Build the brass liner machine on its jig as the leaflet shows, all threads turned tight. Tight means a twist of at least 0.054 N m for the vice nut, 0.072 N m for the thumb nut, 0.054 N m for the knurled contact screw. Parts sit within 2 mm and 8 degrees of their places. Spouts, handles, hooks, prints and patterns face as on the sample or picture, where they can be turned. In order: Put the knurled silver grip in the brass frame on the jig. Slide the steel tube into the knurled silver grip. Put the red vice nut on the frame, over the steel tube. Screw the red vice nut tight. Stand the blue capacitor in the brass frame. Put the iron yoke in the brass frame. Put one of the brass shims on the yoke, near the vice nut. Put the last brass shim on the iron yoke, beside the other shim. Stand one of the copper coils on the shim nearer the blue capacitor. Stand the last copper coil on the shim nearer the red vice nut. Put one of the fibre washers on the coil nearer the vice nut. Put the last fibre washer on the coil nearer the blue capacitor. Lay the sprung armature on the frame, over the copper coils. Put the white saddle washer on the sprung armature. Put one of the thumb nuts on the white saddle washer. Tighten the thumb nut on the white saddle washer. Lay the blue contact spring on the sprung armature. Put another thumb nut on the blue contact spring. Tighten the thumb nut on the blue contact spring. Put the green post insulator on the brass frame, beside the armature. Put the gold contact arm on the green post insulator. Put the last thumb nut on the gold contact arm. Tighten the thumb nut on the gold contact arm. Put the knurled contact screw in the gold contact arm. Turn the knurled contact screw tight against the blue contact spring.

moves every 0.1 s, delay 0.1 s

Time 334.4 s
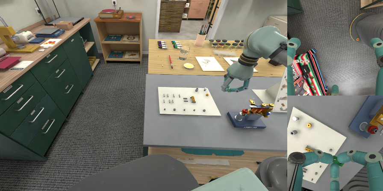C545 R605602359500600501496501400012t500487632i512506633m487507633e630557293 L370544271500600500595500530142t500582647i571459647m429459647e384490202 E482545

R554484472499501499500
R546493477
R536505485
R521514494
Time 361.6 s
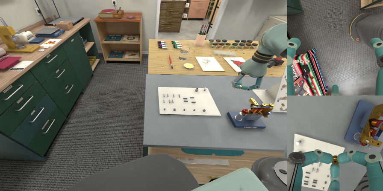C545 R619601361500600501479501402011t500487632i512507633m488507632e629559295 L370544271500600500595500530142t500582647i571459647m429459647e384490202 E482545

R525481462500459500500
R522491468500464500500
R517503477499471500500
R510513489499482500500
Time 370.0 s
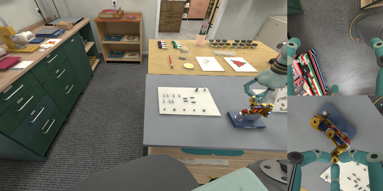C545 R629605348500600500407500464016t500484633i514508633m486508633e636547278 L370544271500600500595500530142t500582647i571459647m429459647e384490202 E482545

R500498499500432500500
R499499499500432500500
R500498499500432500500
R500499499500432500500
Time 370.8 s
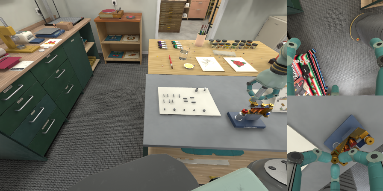C545 R630606348500600500525500403016t500484633i514508633m486508633e636548278 L370544271500600500595500530142t500582647i571459647m429459647e384490202 E482545

hold
hold
Rt500505500i495498500m504497500
hold
Rt500505500i495498500m505497500
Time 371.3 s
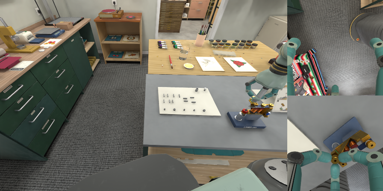C545 R629606348500600499531499405013t500486633i513507633m488507633e636549278 L370544271500600500595500530142t500582647i571459647m429459647e384490202 E482545

Rt500501498i498499498m502499498
Rt500503497i495497496m504498496
Ri495497495m505497495
R500499498501512500500t500502498i496498497m503498497e501503500
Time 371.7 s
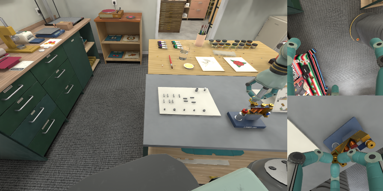C545 R629606348500600499531499405011t500487633i512507633m489506632e636549278 L370544271500600500595500530142t500582647i571459647m429459647e384490202 E482545

R500498498501533500500i497498498m503499499
R500498498501554500500
R499498498500564500500
R499499498500567500500t500503499i496499498m503497497
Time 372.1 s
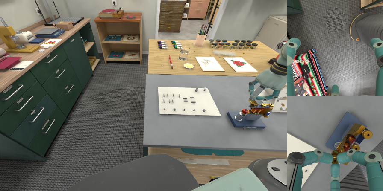C545 R629606348500600500481500402011t500486632i512506632m489507633e636549278 L370544271500600500595500530142t500582647i571459647m429459647e384490202 E482545

R499499498500568500500
R500499498500568500500i495499498m504497497
R500499498500568500500
R499499498500568500500i496499498m504497497
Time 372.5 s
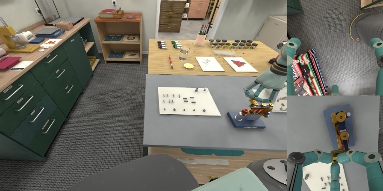C545 R629606348500600500422500438010t500486632i511506632m489507632e636548278 L370544271500600500595500530142t500582647i571459647m429459647e384490202 E482545

R499499498500568500500
R499500498500568500500e500501500
R500499498500568500500
R499499498500568500500
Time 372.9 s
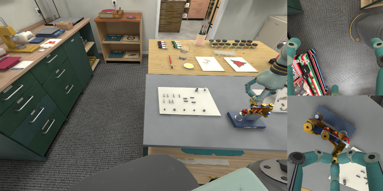C545 R629606348500600500403500524010t500487632i511506632m488507633e636547277 L370544271500600500595500530142t500582647i571459647m429459647e384490202 E482545

R499499498500568500500
R499500498500568500500
R500499498500568500500
R500499498500568500500
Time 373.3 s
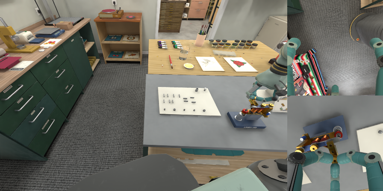C545 R629606348500600500451500587010t500487632i510507632m488507633e636545278 L370544271500600500595500530142t500582647i571459647m429459647e384490202 E482545

R500499498500568500500e499497502
R499499498501568500500
R500499498501568500500
R500499498500568500500e499497502
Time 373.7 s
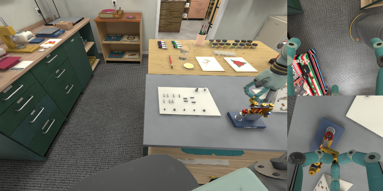C545 R629606348500600500529500596010t500487632i511507632m488507633e636543277 L370544271500600500595500530142t500582647i571459647m429459647e384490202 E482545

R500499498500568500500i497497498m505495496
R500500498500568500500
R499500498500567500500
R499500498500567500500e498491501
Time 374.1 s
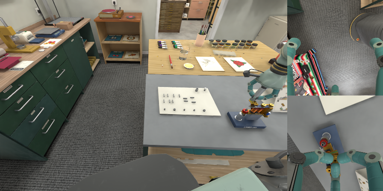C545 R629606348500600500589500545010t500487632i512506632m489507632e635540278 L370544271500600500595500530142t500582647i571459647m429459647e384490202 E482545

R499500498500568500500
R499500498500556500500i496498498
R499500498500534500500
R499500498500514500500
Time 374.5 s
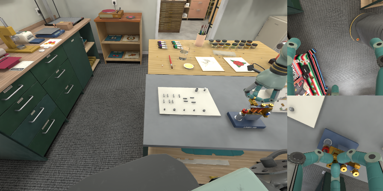C545 R629606348500600500598500482010t500487632i512506632m489507632e634537278 L370544271500600500595500530142t500582647i571459647m429459647e384490202 E482545

hold
hold
hold
R500499498500500500500
hold
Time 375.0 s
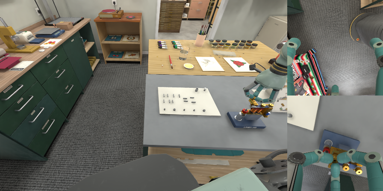C545 R629606348500600500597500475010t500487632i512506632m489507632e634536279 L370544271500600500595500530142t500582647i571459647m429459647e384490202 E482545

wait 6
Rt500502499i497500499m503496498
Rt500501500i499500500m501499500
Rt500499500i501500500m499500500
Rt500497500i502501500m498501500
Ri502501500
Rm498501500
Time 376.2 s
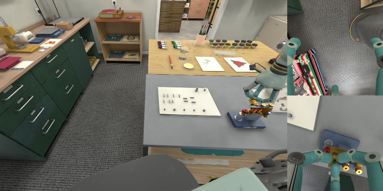C545 R630606348500600500597500475013t500485632i513506632m488507632e634536279 L370544271500600500595500530142t500582647i571459647m429459647e384490202 E482545

R499498499501495500500
R499497499501475500500
R499496499500453500500i500501500
R499497498500437500500
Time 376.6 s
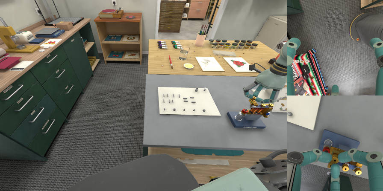C545 R629606348500600500599500490016t500484632i514507633m487508632e635537278 L370544271500600500595500530142t500582647i571459647m429459647e384490202 E482545

R499498498500433500500
R499499498500432500500
R499498498500432500500
R499499498500432500500m499500500
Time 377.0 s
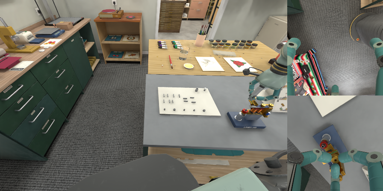C545 R629605348500600500583500556016t500484632i514508633m487508632e635540278 L370544271500600500595500530142t500582647i571459647m429459647e384490202 E482545

R500498498500432500500
R500499498500432500500
R500498499500432500500
R499499499500432500500e501512502
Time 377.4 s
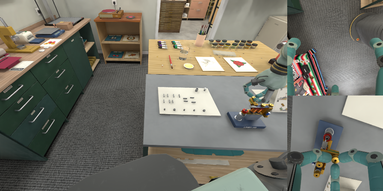C545 R629605348500600500517500599016t500484632i514508633m486508633e636543278 L370544271500600500595500530142t500582647i571459647m429459647e384490202 E482545

R499498499500432500500
R500499498500432499500
R500499498500433499500
R500499498500433500500
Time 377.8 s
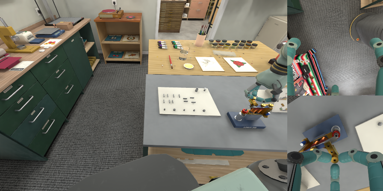C545 R629606348500600500432500573016t500484632i514508633m486508633e636546278 L370544271500600500595500530142t500582647i571459647m429459647e383490202 E482545

R499498498500432500500
R500498499500432500500
R500499499500432500500
R500499499500432500500
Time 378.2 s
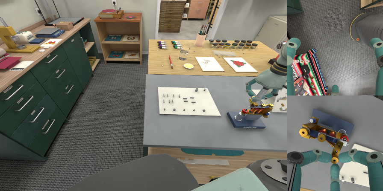C545 R629606348500600500400500501016t500484632i514508633m486508633e636547278 L370544271500600500595500530142t500582647i571459647m429459647e384490202 E482545

R500499498500432500500
R499498499500432500500
R500498498500432500500
R499498499500432500500
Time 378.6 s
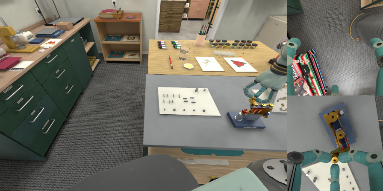C545 R629606348500600500430500429016t500484632i514508633m486508633e636548278 L370544271500600500595500530142t500582647i571459647m429459647e384490202 E482545

R500498499501432500500
R500500499500432500500
R500501499500438500500
R500501498500457500500
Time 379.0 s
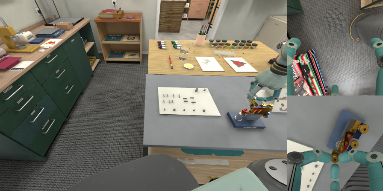C545 R629606348500600500494500400016t500484632i514508633m486508633e636548278 L370544271500600500595500530142t500582647i571459647m429459647e384490202 E482545

hold
hold
hold
Rt500501500i499500500m501500500
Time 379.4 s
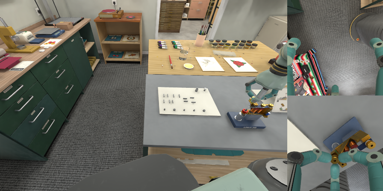C545 R629606348500600500531500405016t500484632i514508633m486508633e636549278 L370544271500600500595500530142t500582647i571459647m429459647e384490202 E482545

R499498499t500505500i496498500m504498500
hold
Rt500499500i496497500m504497500
Rt500501499i499499499m501499499
Rt500503498i496497497m504498497
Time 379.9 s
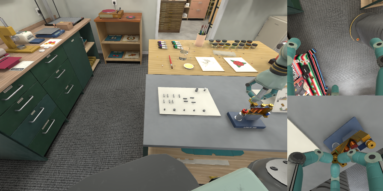C545 R629606348500600500531500405012t500486633i512507634m488507633e636549278 L370544271500600500595500530142t500582647i571459647m429459647e384490202 E482545

Rt500505497i495497496m504498496
R500499499500514500500m504498497
R500499499500535500500t500504498e500503501
R500499498500555500500
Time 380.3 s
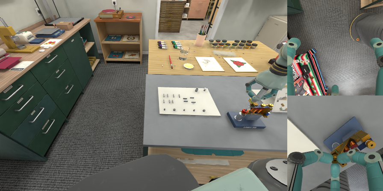C545 R629606348500600500528500404010t500486632i511507633m489507632e636549278 L370544271500600500595500530142t500582647i571459647m429459647e384490202 E482545

R500499498500565499500
R500499498500568499500
R500499498500568500500
R500499498501568500500
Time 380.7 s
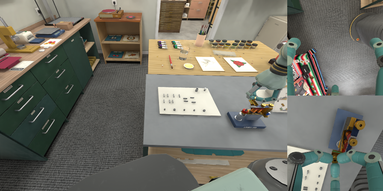C545 R629606348500600500460500408010t500486633i511507633m489506632e636548278 L370544271500600500595500530142t500582647i571459647m429459647e384490202 E482545

R500499498501568500500
R500499498500568500500e500501501
R500499498500568500500
R499499498500568500500
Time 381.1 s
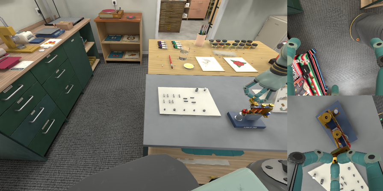C545 R629606348500600500403500476010t500486633i511507633m488506632e636547277 L370544271500600500595500530142t500582647i571459647m429459647e384490202 E482545

R499499498500568500500
R499499498500568500500
R499499498500568501500
R499499498501568500500
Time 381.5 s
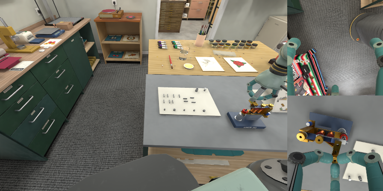C545 R629606348501600500416501554010t500487632i510507633m488507632e636546278 L370544271500600500595500530142t500582647i571459647m429459647e384490202 E482545

R499499498501568500500
R499499498500568500500
R499499498500568501500e499499503
R499499498500568501500
